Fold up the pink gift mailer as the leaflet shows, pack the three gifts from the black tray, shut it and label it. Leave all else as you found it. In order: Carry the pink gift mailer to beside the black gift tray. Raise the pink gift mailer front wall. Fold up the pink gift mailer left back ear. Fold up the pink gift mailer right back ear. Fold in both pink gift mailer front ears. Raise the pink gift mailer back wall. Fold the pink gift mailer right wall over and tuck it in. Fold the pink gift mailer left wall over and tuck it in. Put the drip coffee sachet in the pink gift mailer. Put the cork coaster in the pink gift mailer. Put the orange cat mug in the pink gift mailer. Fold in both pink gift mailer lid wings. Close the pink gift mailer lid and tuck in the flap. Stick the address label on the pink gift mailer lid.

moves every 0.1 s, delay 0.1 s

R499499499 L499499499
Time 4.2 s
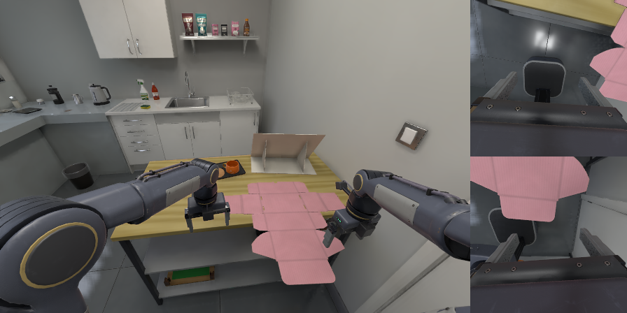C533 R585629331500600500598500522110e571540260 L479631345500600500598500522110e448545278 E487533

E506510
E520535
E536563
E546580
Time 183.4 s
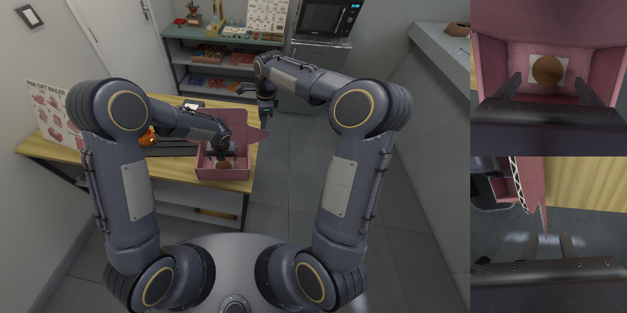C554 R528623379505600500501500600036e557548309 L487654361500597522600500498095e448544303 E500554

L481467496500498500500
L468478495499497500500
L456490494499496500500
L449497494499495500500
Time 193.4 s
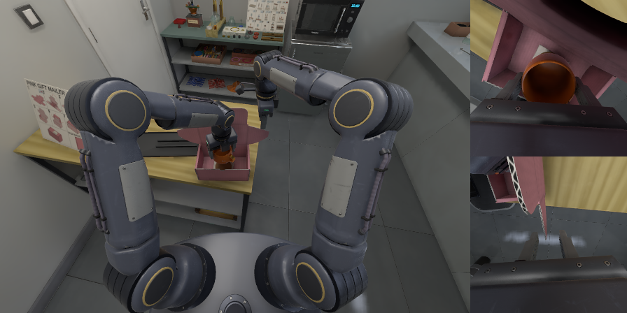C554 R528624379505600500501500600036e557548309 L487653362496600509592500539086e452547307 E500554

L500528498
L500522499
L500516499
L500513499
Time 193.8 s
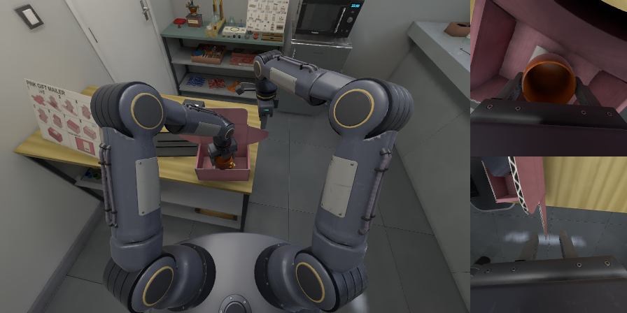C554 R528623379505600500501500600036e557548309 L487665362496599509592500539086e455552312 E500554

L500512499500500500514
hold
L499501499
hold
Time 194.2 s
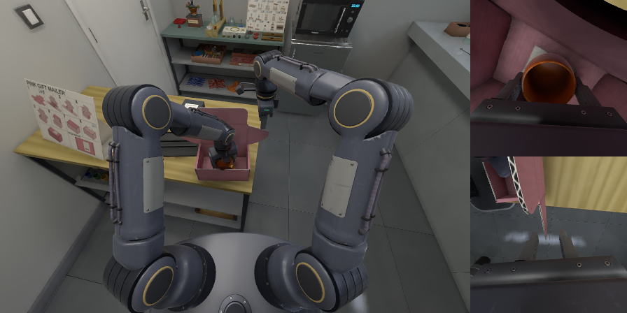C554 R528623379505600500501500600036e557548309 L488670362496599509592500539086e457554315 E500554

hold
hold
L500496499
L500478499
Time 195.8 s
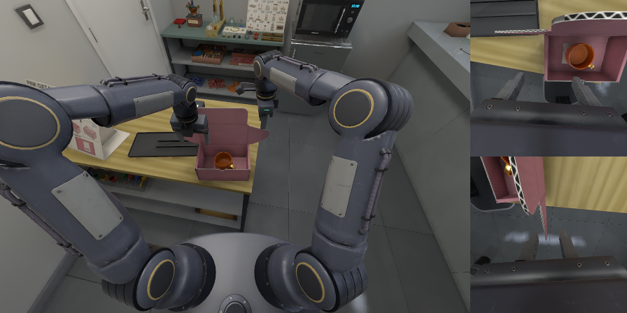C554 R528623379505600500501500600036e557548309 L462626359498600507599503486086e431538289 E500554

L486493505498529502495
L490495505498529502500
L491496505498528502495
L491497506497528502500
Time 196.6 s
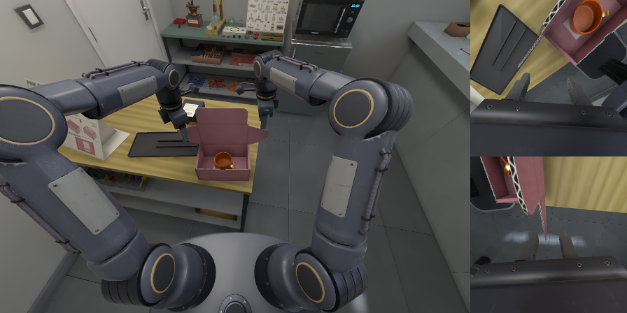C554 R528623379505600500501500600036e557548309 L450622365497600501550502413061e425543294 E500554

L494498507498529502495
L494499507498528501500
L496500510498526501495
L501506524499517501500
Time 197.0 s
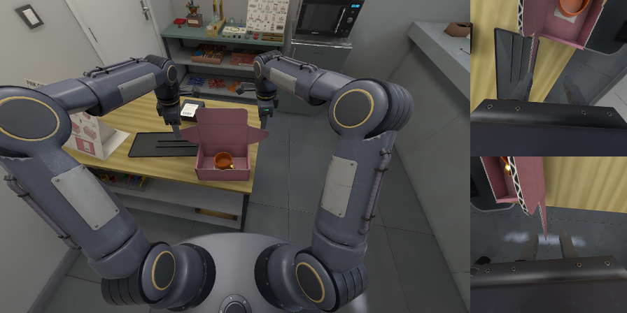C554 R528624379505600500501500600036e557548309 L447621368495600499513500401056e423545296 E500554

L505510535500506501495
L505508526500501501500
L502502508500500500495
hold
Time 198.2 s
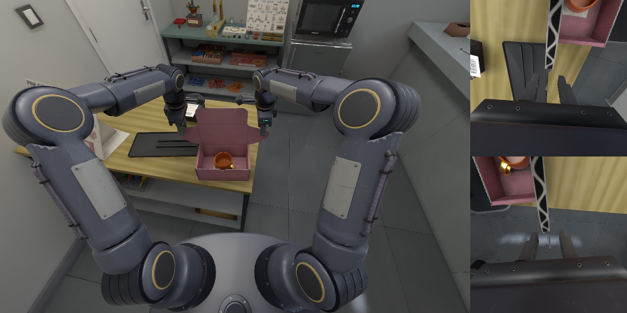C554 R528632377505600505501495600036e558547308 L448632378494600504499504400030e424551305 E500554

L500501499500500500497
R500499499500500500497
L501499498500500500497
R500499499501500500497
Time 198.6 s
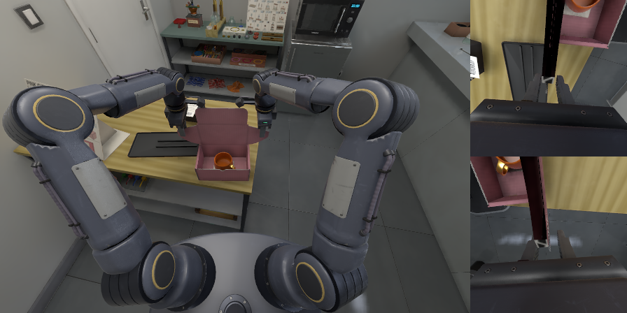C554 R529634377506600505502495600030e558548308 L448633377494600504499504400027e424551305 E500554

L501499499500500500497
R501499499500500500497 L500499499
L500499499500500500497
R500499498500500500497
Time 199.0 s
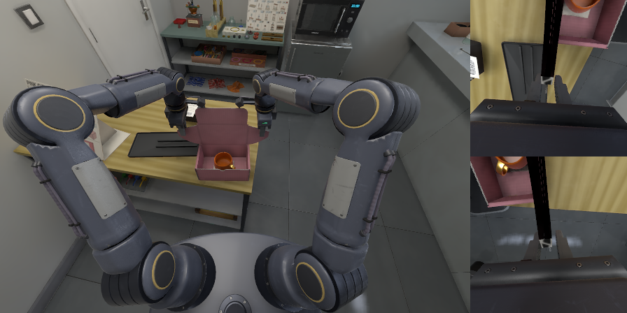C554 R529633377506600505502495600024e558547308 L448633377494600504499504400021e424551305 E500554

L500499499500500500497
R500499499500499500497
L500499499500500500497
R501500499500500500497
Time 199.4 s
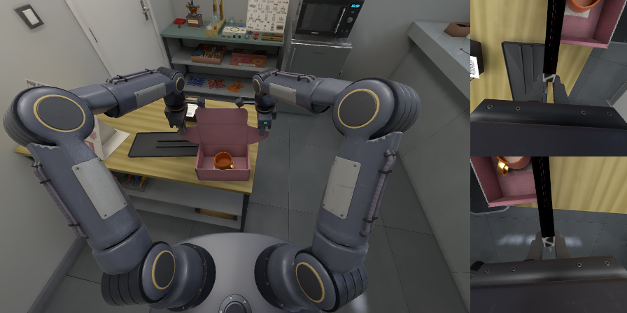C554 R528633377506600505501495600018e558547308 L448633378494600504499504400015e424551305 E500554

L501500499500500500497
R500499499500500500497
L501499498500500500497
R500499499500500500497
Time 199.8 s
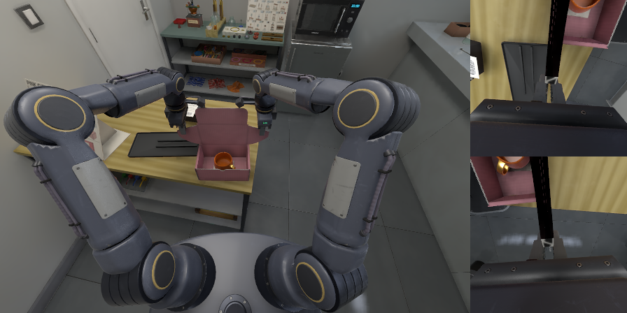C554 R528633377506600505501495600012e558547308 L448633378494600504499504400003e424551305 E500554

hold
R501499499500500500497 L500499499
hold
R501499499501500500497
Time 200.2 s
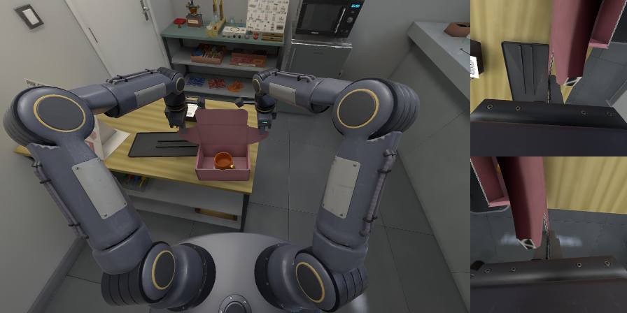C554 R528633377506600505501495600003e558548308 L448633377494600504499504400002e424551305 E500554

hold
hold
R500499499500502500506 L500499498500499500500
R500499495500510501500 L501499494500491500500
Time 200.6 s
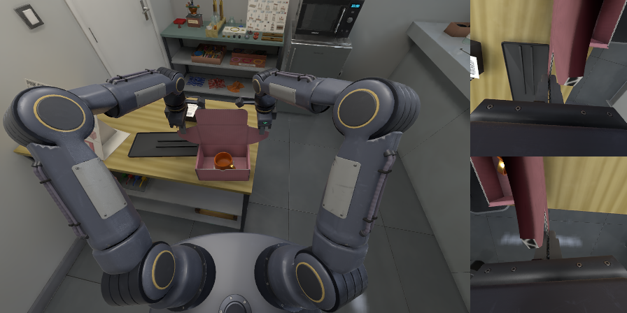C554 R528633377506600505501495600001e558548308 L448633377494600504499504400002e424551305 E500554

R499500490500520501500 L502499489500480499500
R496500483500533501500 L505499483499466499500
R492500478500545501500 L509499478499455499500
R486499476499551501500 L514499477499449499500
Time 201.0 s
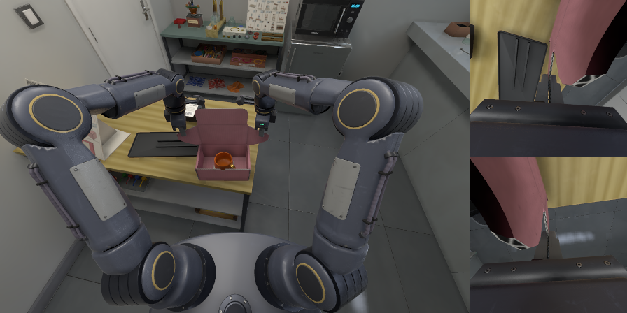C554 R527634372505600502538496593002e556545304 L449634372494600501536503407002e426547302 E500554

R482499478499553501500 L518499478499447499500
R478500483499553501500 L522499483498447499500
R475499487498553501500e474498496 L525499487498447499500
R475499492498549500500e474501498 L524499492498451499500
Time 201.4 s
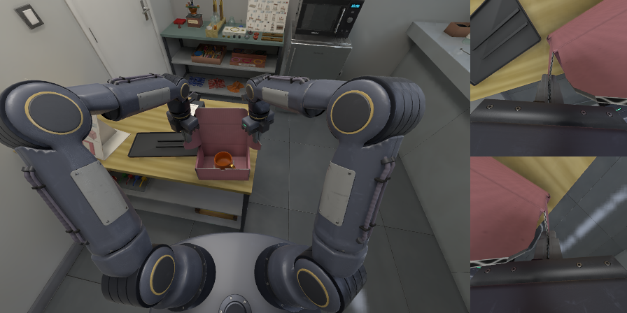C554 R521633365504600498588498548002e550542302 L455634365497600497587501450002e430544300 E500554

R478499495499541500500 L521499495499459499500
R485502495503528501500 L515501495503472499500
R493504492508513500500 L508503492508486499500
R497508487514504500500 L502507488514495500500
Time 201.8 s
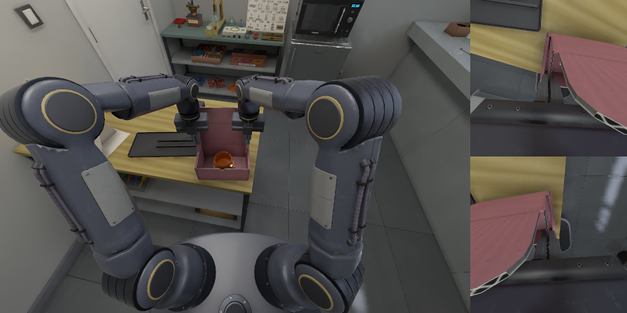C554 R512634362500600499599500487002e542541297 L464634362500600498599500510002e435541297 E500554

R499512483520501499500 L500511484520498500500
R501515483523499498500 L499515483523501500500
R502517484524498498500 L498516485524502501500
R502516488519498498500 L499514489519502501500
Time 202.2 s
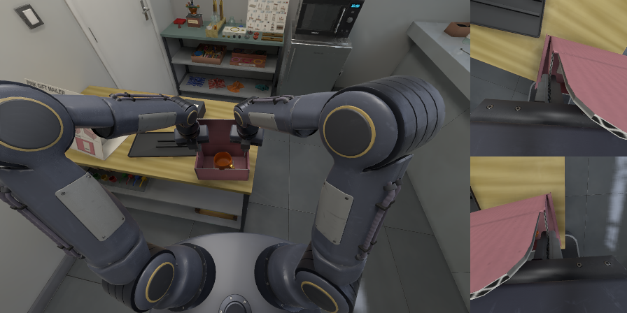C554 R511639357501595530599503486002e540534284 L464640357500596529599496511002e434535284 E500554

R502513492513498498500 L500511493514502501500
R502512494511498498500 L500510496512502501500
R503512493511498498500 L500509495511502501500e534494495
R502510493509499498500 L499507494508501502500e529496498
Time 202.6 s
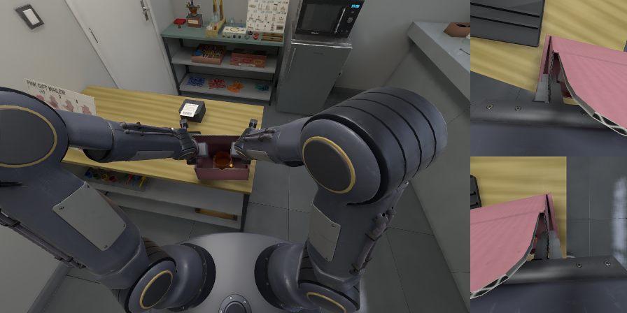C554 R512644354501586551599505490002e526535275 L464645354501586551600495507002e444533280 E500554

R502507495506499498500 L499506495506501502500e512500503
R502507497506499498500 L498507496505501502500e499503508
R502507498505499497500 L498508496504501501500
R502506497505499497500 L499506497505501501500
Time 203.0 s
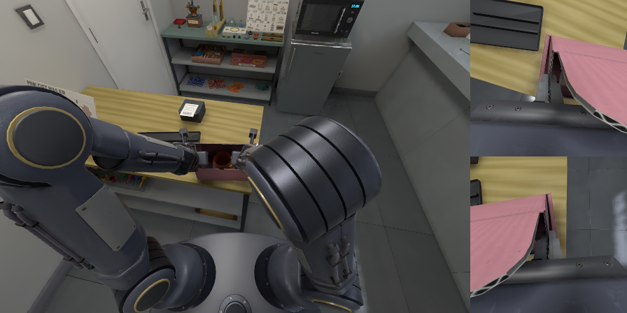C554 R512647353501580560600504493002e513539269 L463647353500580560600497505002e445533283 E500554

R502506497506499498500 L500506497505502501500
R503506497506499498500 L500505498504502501500
L501503498503501501500
hold
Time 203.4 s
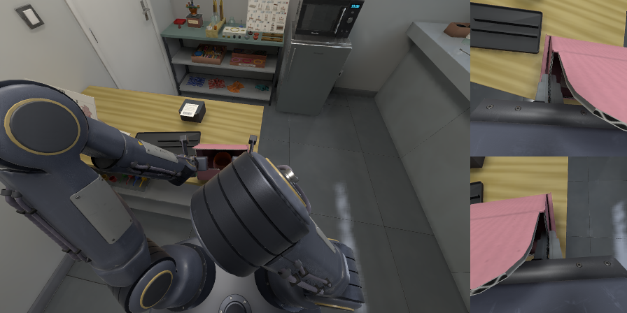C554 R513649352501575566600503496002e502545264 L463650353501575566600497502002e441535287 E500554

R502501499500500499500
hold
hold
R501500498500501499523
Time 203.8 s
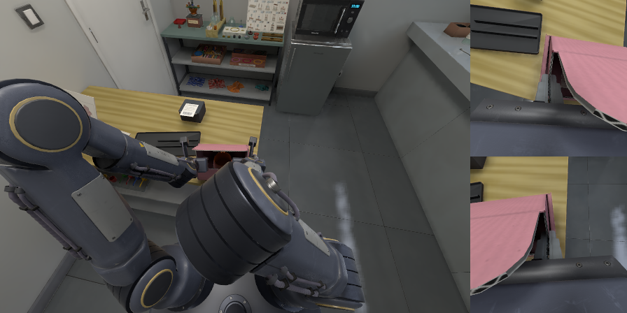C554 R513650352501575567600502496002e501546264 L463650352500575567600498502002e441536287 E500554

hold
hold
hold
R501500500
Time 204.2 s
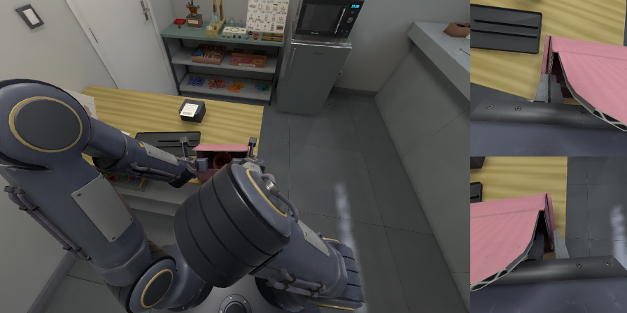C554 R513650352502575566600502495023e501546264 L463650352500575566600498502002e441535287 E500554

hold
R501499499
R501490491
R501477480500500500515
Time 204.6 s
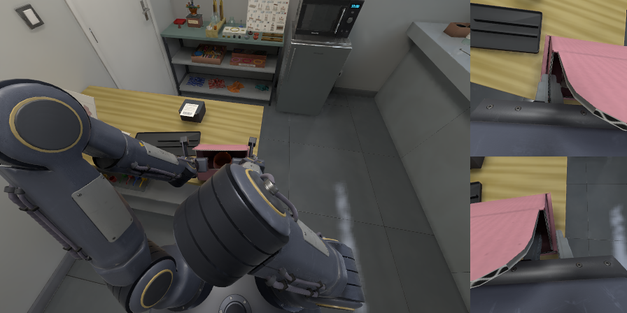C554 R513649352502575566600501495025e501546264 L463650352500575566600498502002e441535287 E500554

R508472476496500500500
R518473479489499500500
R525473482485499499500e594467506
R523470484482500499500e588481504
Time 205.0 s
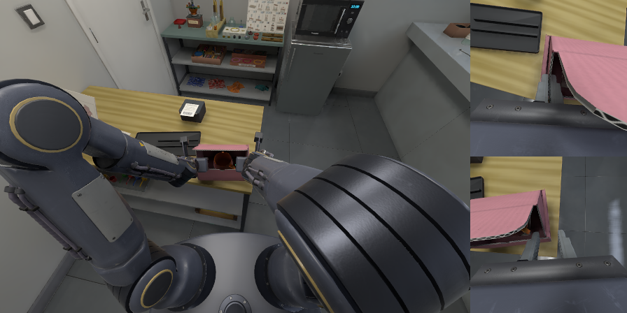C554 R518638343502581559600501496039e523533258 L463650353500575566600498502002e441535287 E500554

R516465485479500499500
R505459491478500499500
R492458497478500500535
R478463501480500501500
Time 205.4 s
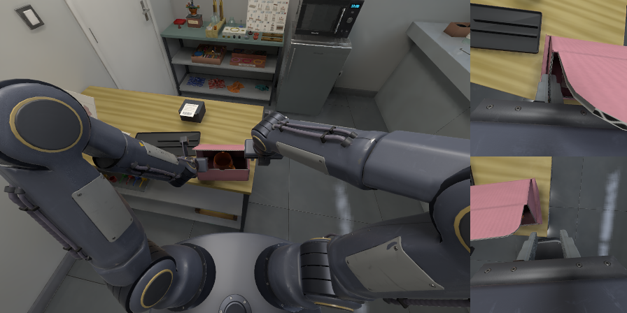C554 R522623338503595532600498496047e554528260 L463650352500575566600498502002e441535287 E500554

R467471504482500501500
R458484506487500500500
R452493507491500500500
R449497507492500500500
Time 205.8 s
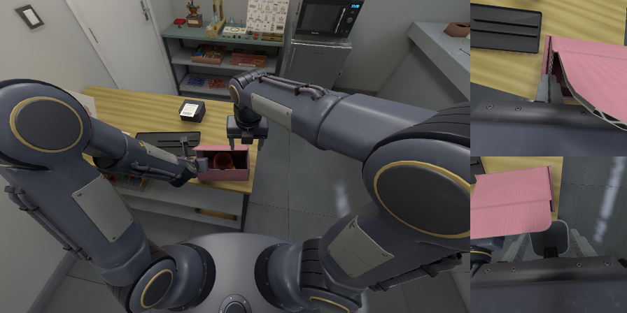C554 R504612341502600507600498497075e540531271 L463650352500575566600498502002e441535287 E500554

R453500507493500501500e460514522
R471507504496500501500
R491512501
R501511499
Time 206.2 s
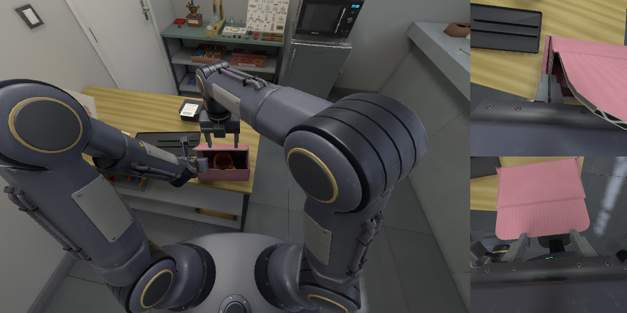C554 R491614343502600500600498497075e528535277 L463650352500575566600498502002e441535287 E500554

R501508498 L501499499501500500523
hold
R501501499
hold
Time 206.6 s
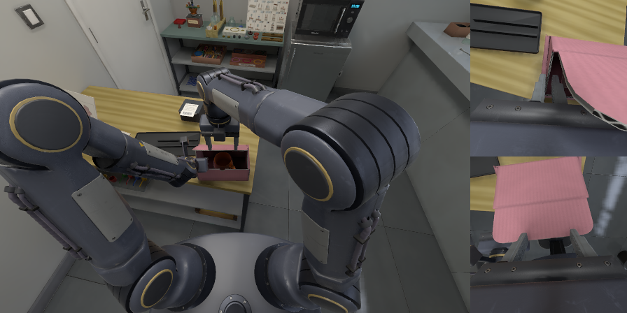C554 R491617343501600500600499497075e528535277 L463650352500575566600498502025e441535287 E500554

hold
R501500499
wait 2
L501497497
L500486488
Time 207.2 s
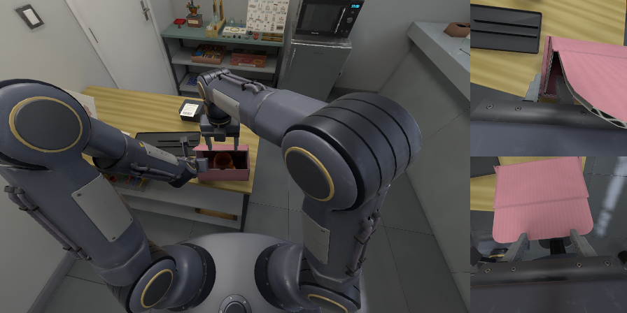C554 R491617342501600500600499497075e528535277 L463650352500575566600498502025e441535287 E500554

L498476479499500501500
L492478481497501501500
L485486489494501501500
L481490495493501501500
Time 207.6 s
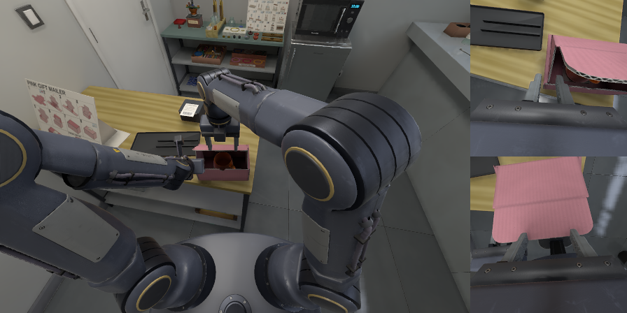C554 R491617343501600501600499497075e528535278 L459641345500578563600499501025e435531271 E500554

L482491496493501500500
L481491496493502501500
L482491499492503502500
L483492501491503502500
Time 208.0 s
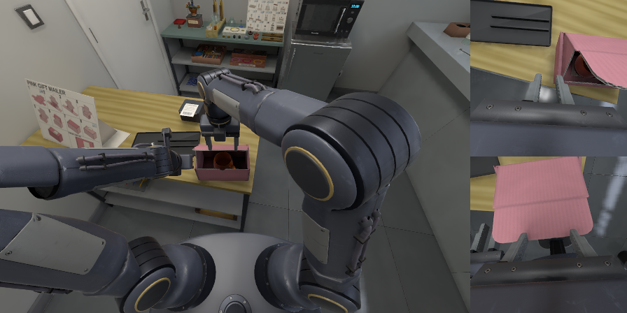C554 R491617343501600500600499497075e528535278 L451638345501584554600500499025e429532263 E500554

L484492501490503501500
R501503496 L484493504488506502500
R501508491 L486495510485512504500e498503517
R500513487 L489497515483517505500
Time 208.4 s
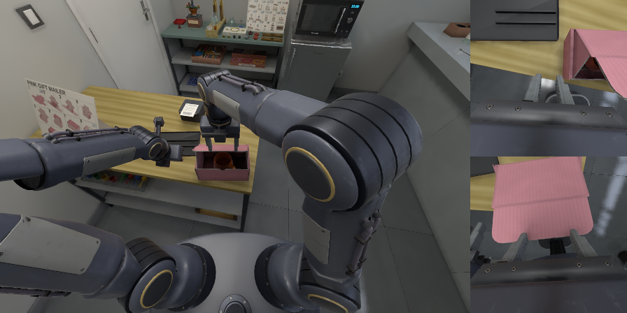C554 R491618342501600501600499497075e528535278 L445635347502591541600502492025e427532263 E500554

R500521481 L491498521480520505500
R500528477 L494499526479523506497
R500533478 L499501529481524506500
R500536480 L504501531485525506500
